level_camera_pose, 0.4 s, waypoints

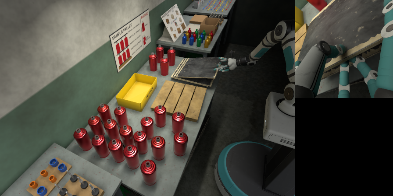R 543 908 1304, -78 47 41, 42 88 -22, 5, tips 0 -8 145, 94 -30 144, 5 10 146, -6 10 145, -94 -30 144. Base. Camera 1040, -5 69 73, 100 8 0
R636727576422547541542588478005t500500500i500500500m500500500r500500500l500500500 B500500500

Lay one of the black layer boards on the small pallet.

R630711579425554540547584475016t500525480m486476480r514476480
